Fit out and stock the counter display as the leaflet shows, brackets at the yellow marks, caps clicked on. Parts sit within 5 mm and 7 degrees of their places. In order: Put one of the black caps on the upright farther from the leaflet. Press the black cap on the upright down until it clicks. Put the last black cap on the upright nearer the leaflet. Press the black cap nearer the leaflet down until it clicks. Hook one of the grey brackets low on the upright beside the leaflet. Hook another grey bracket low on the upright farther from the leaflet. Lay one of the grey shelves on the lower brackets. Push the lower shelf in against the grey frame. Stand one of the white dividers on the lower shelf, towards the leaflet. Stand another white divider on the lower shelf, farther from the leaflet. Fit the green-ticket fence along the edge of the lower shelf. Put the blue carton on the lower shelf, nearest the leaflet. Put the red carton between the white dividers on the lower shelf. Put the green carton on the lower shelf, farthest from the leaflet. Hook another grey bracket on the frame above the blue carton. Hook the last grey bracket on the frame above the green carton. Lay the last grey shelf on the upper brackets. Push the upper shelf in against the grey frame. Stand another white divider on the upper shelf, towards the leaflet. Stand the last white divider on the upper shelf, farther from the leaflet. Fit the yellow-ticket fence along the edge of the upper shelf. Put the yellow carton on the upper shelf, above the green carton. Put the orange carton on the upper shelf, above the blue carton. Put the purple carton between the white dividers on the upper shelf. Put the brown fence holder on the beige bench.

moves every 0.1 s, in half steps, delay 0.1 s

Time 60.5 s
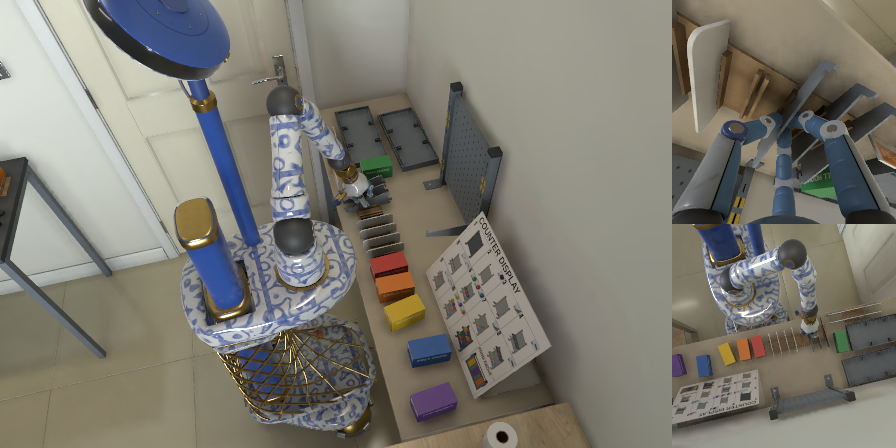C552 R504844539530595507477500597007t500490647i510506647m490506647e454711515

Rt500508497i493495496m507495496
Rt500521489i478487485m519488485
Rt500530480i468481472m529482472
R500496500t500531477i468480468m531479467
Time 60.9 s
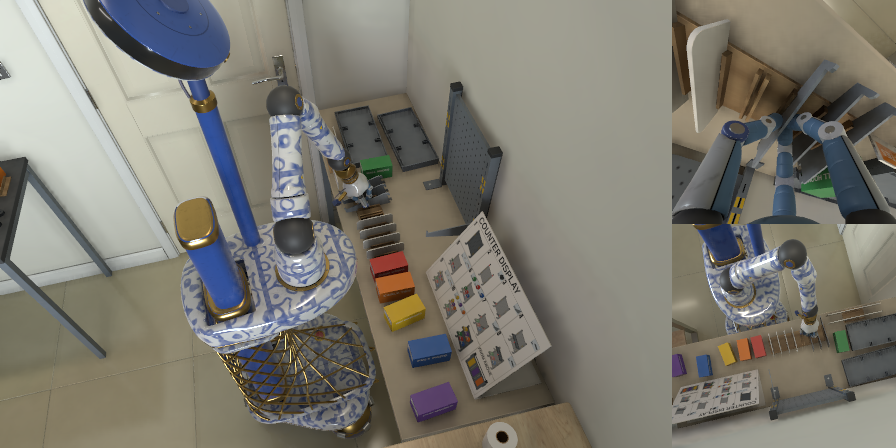C552 R504844539530595507477500597000t500491647i506505645m495505646e454711515

R500480500t500530478m532480467
R502462502
R512444504500500502500e481472470
R530436509498502504500e495472470
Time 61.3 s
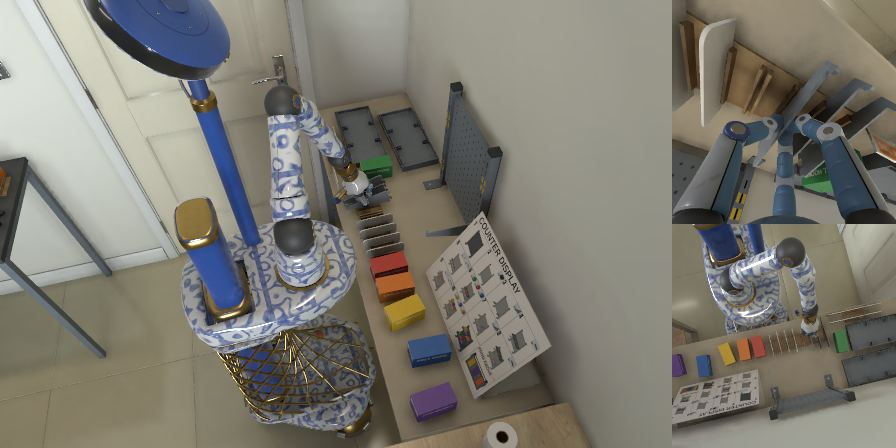C552 R504840540530595507477500597000t500492646i505505645m495505645e453709513

R556440519498502510500e530480477
R585444528496502514500e558492489
R597448534496502516500
R599452538496502516500
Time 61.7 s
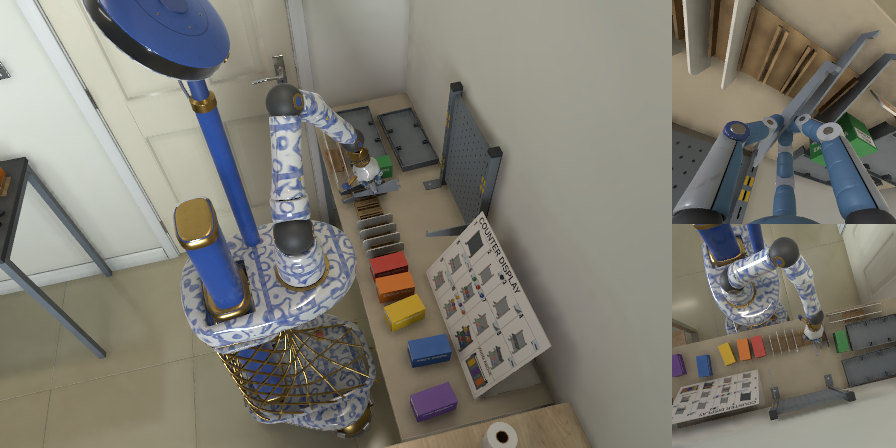C552 R515828543523597506478500598000t500492646i505505645m495505645e458705508

R595468548496502516500
R591482558496502514500i469480469
R585496558498500512500
R575500549500500508500t500529479
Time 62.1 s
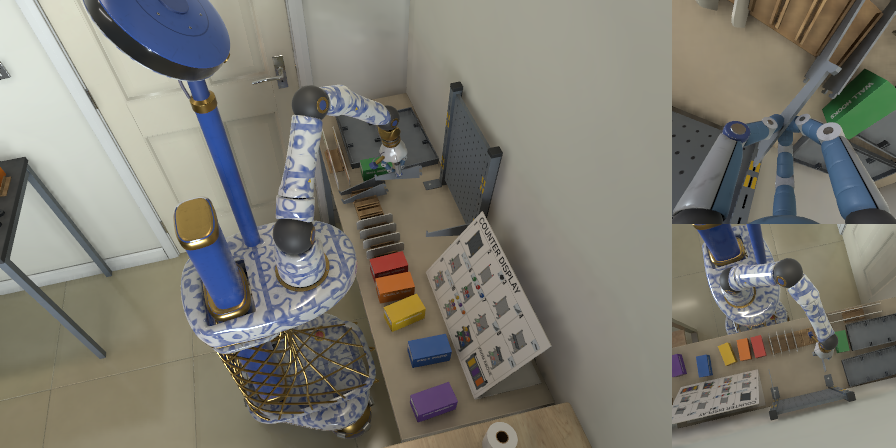C552 R534821553512599502480501598000t500492646i505505645m495505645e473711512

R561502531
R542500517502500500500
R522498506
hold
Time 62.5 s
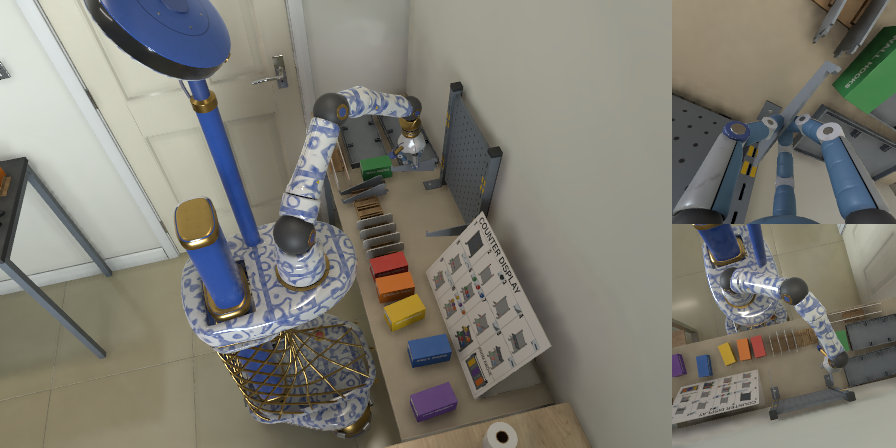C552 R547821560507600501480500598000t500492646i505505645m495505645e484721516

hold
hold
hold
R504500500500500498500e492504506
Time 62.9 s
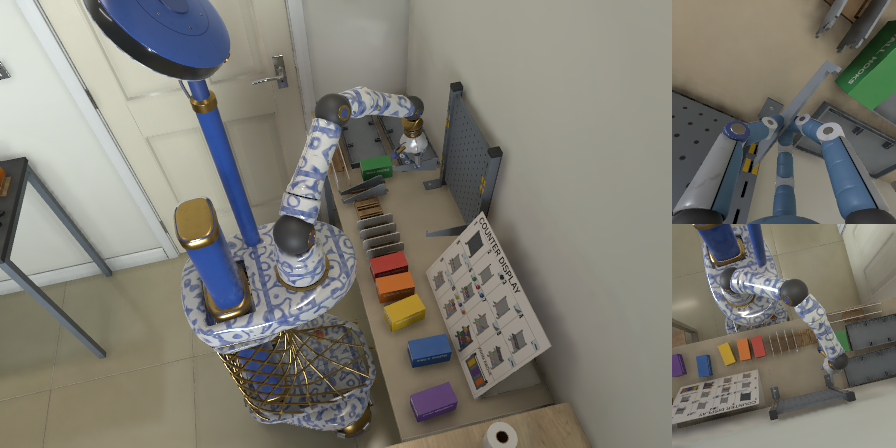C552 R548821560508600502480500598000t500492646i505505645m495505645e485721516

R508502502500498494500
R510502504
R510502500
R510500500
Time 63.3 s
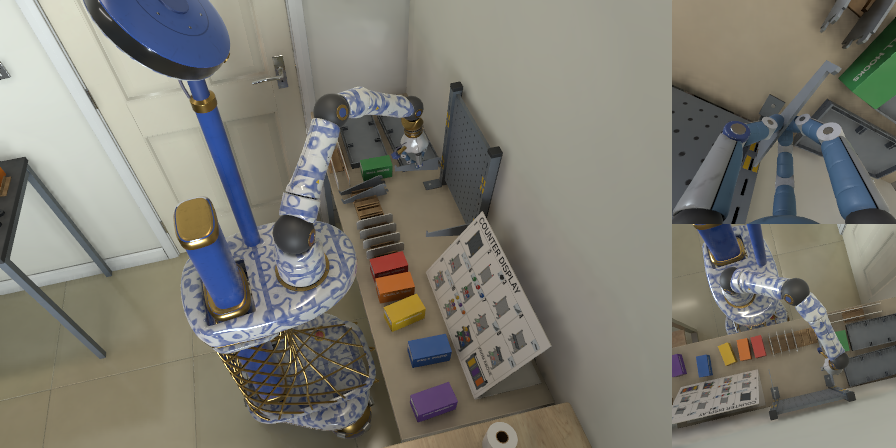C552 R550821561510599502479501598000t500492646i505505645m495505645e484722517

hold
R504498498
hold
R502498502
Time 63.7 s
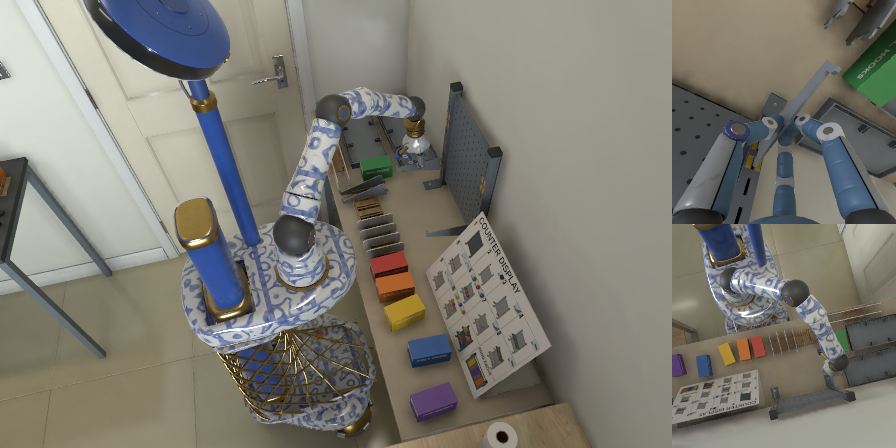C552 R551822560510599502479501598000t500492646i505505645m495505645e485723517

R500498506
R500500502
R502500494
R502498498
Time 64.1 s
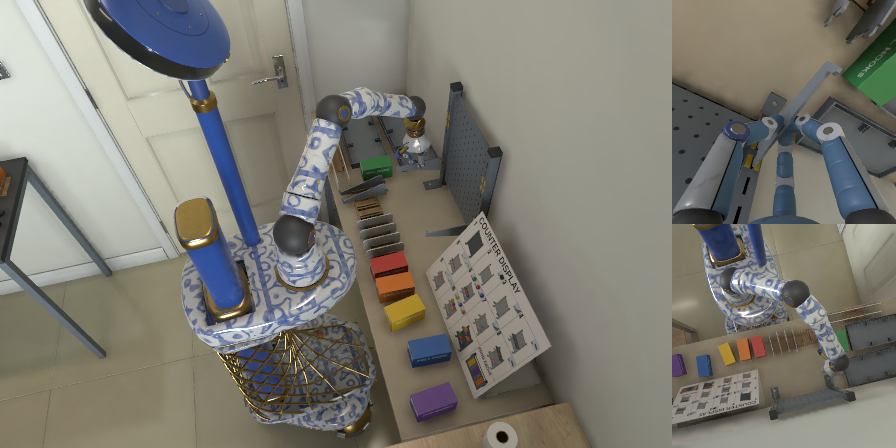C552 R551822561510599502479501598000t500492646i505505645m495505645e485723518

R500498506
R502498506
R506498500
hold
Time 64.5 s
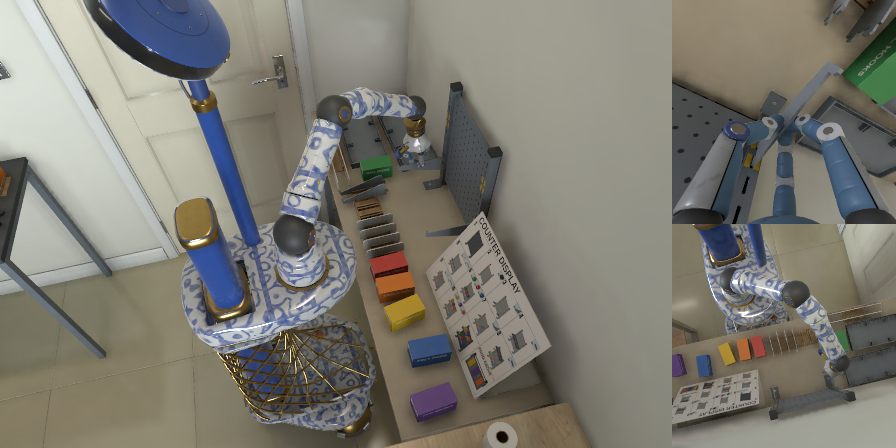C552 R552822561510599502479501598000t500492646i505505645m495505645e486724518

hold
hold
R504498500500500502500
R508496500498500504500
R510494502498500506500
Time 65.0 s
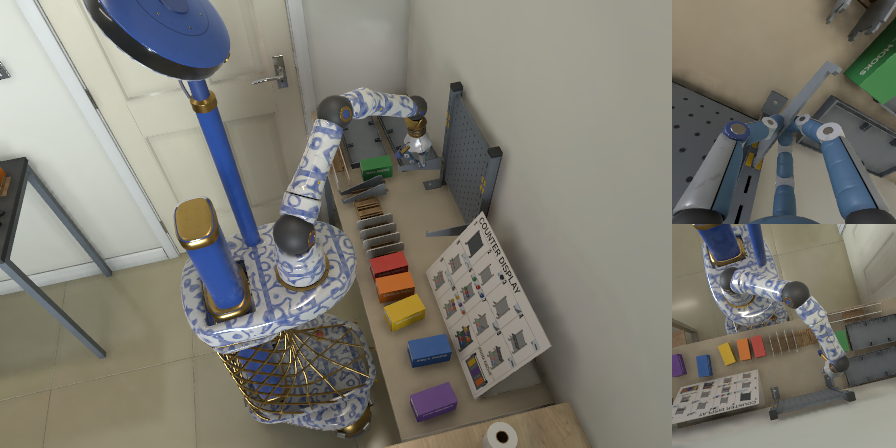C552 R553821561510600502479500598000t500492646i505505645m495505645e486724518

R508496502
R504502500500500504500
R502508500
R500514500
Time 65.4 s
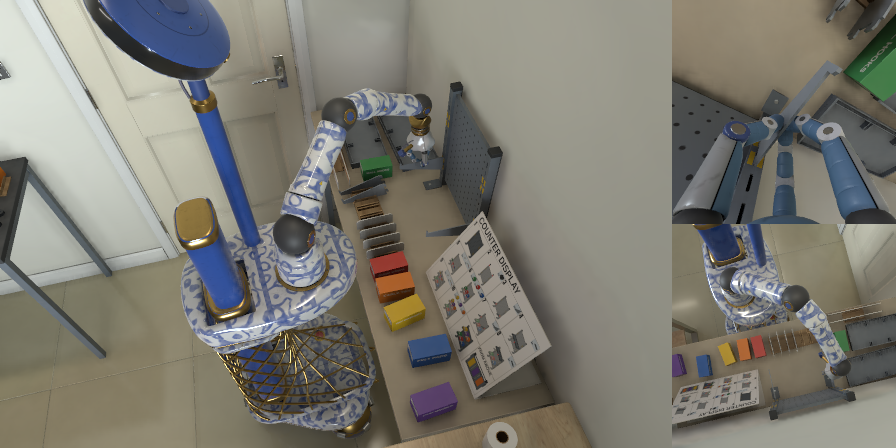C552 R554821561506600501479501598000t500492646i505505645m495505645e489726518

R500516498t500523485i475484478m525484477
R500510498t500508496i491494494m510494494
Rt500499500i501500500m499500500
Rt500499500i501500500m499500500
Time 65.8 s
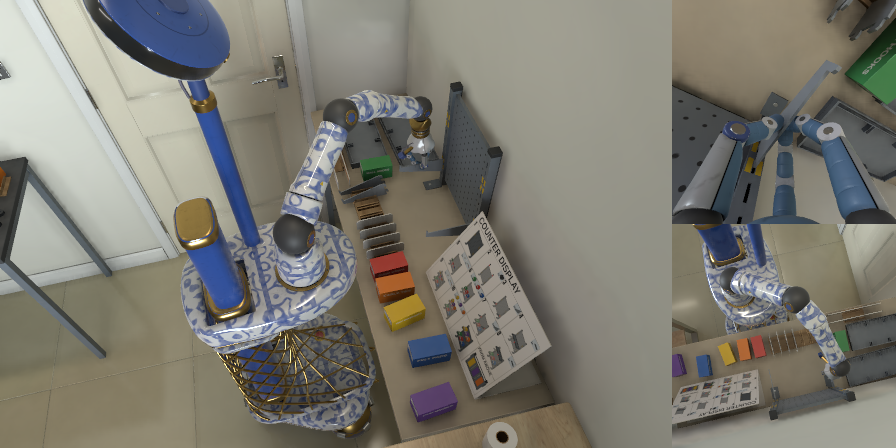C552 R554823561506600501479500598000t500492646i505505645m495505646e490727518

Rt500499500i501500500m499500500
Rt500499499i501501499m499500499
Rt500495499i504502499m495502499
Rt500494500i505502501m493503500
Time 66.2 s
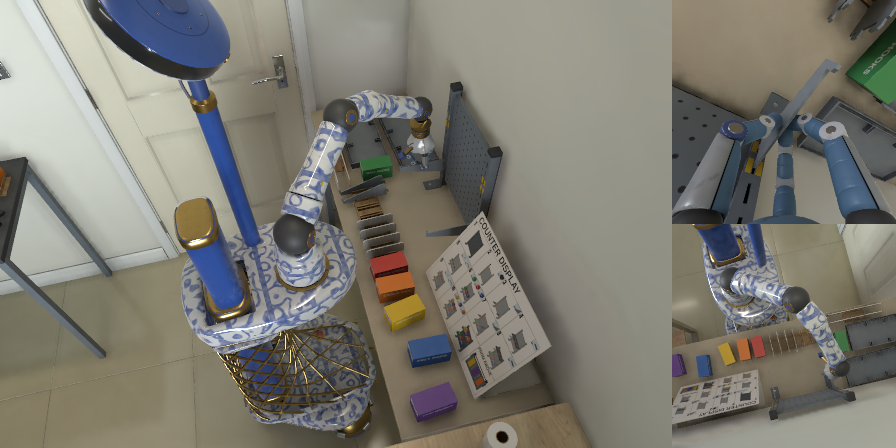C552 R554824561506600501479500598004t500489647i507506645m493506646e490727518

R500500500t500495500i505501501m492502500
Rm496501501
R498496500i503500501
R496482500
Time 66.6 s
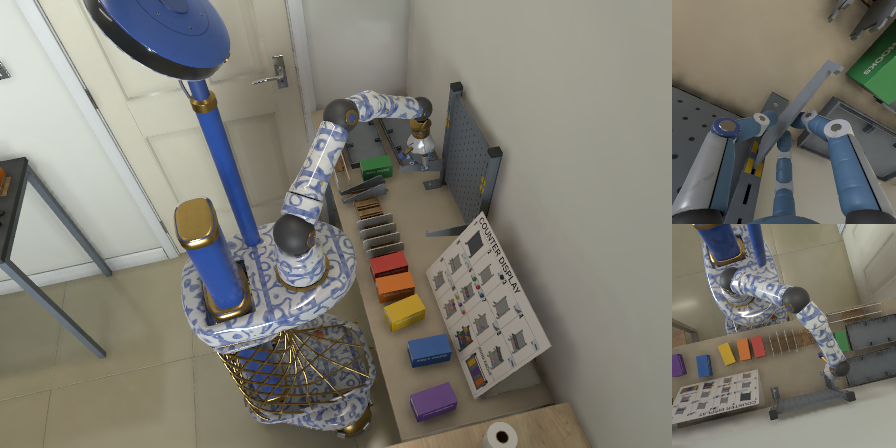C552 R554824561506600501479500598016t500483646i512508646m486508646e490727518

R494466498500502500500t500497501i505502501m497502501
R492458498500512500500t500491500i509505500m492504500
R488462500500520500500t500486500i513508500m488507500
R486474502500528502500t500483500i515509500m485509500
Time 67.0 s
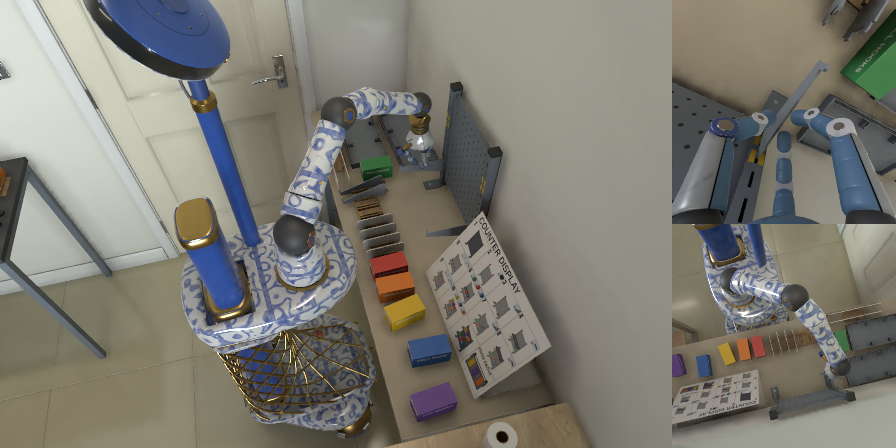C552 R553818561506600501482500598024t500480647i517510647m483510647e488724517

R488482504502534502500t500482500i516509500m484509500
R490486502502536502500t500482500i516509500m483509500
R488488502502536500500t500482500i516510500m483509500
R488488502502536500500t500483500i517510500m483510500
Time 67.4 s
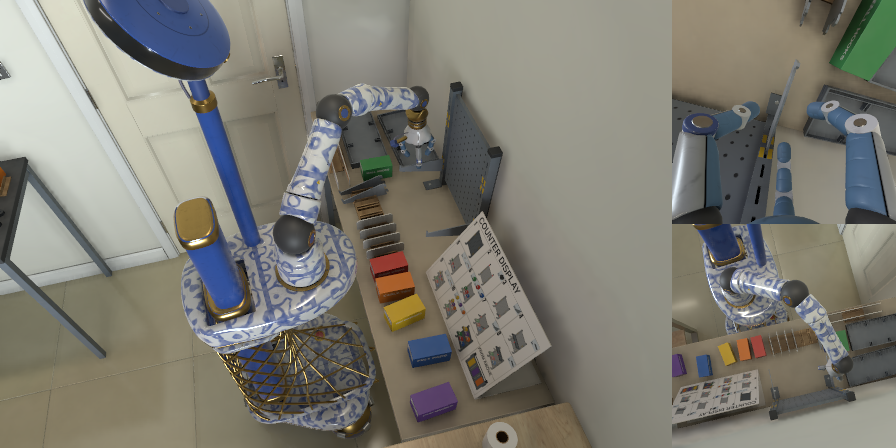C552 R550814562505600500505499600066t500458647i535520647m465520647e485722517

R488488504502536502500t500483500i517510500m484510500e482502508
R488488502502536502500t500482500i517509500m484510500
R488490502502536502500t500482500i516509500m484509500
R488490502502536502500t500485500i516509499m484509499
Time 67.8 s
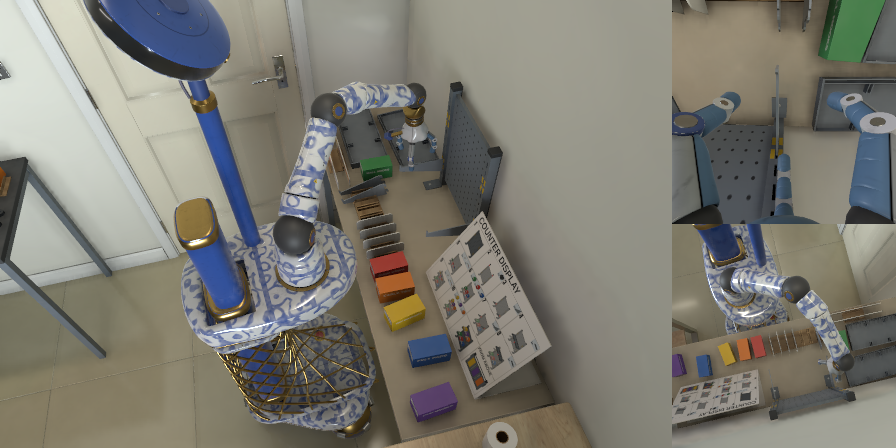C552 R548811562505600500531498595112t500436647i555532647m445532647e482722518

R488488502502536502500
R488488502500536502500t500493500
R488488502500536502500i501501500
R490490502502532502500t500498500
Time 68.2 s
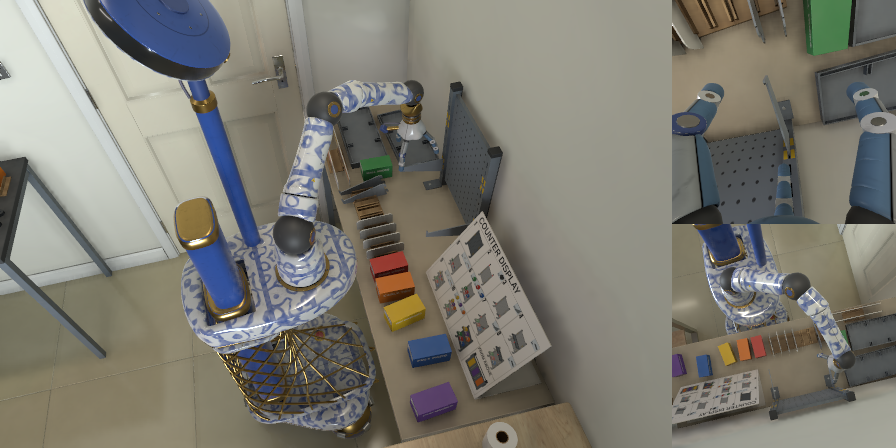C552 R545809563504600500555498584142t500420647i571541646m429541646e479721519

R490490502502528500500
R492492502502522500500
R494494502500514500500
R498496500500506500500
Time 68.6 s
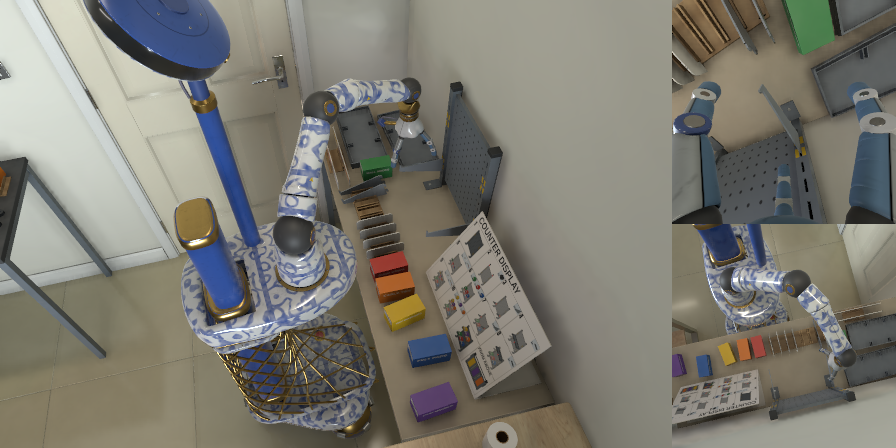C552 R543807563503600500571497570142t500418647i571541646m429541646e477720519

R500498500500502500500
hold
hold
B500503500
